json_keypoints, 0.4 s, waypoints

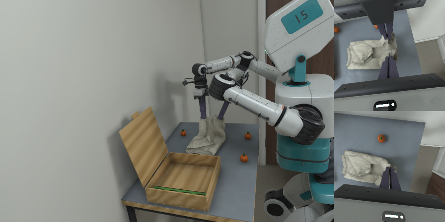R 506 -100 103, 0 0 -100, 0 -100 0, 4. L 412 -96 104, 42 0 -91, 0 -100 0, 3. Base. Camera 120 1075 609, 43 -83 -34, -90 -41 -14
{"right": {"points": [506.0, -100.5, 222.8, 506.3, -88.4, 102.8, 506.2, -112.6, 102.8]}, "left": {"points": [362.2, -96.0, 212.8, 412.5, -107.5, 103.9, 412.5, -84.4, 103.9]}, "base": [0.0, 0.0, 0.000]}

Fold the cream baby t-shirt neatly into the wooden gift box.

{"right": {"points": [506.9, -70.5, 230.8, 506.8, -64.7, 110.5, 506.4, -84.7, 111.2]}, "left": {"points": [363.3, -65.9, 220.8, 412.7, -80.3, 111.9, 412.9, -60.3, 111.2]}, "base": [-0.1, 0.1, 0.000]}
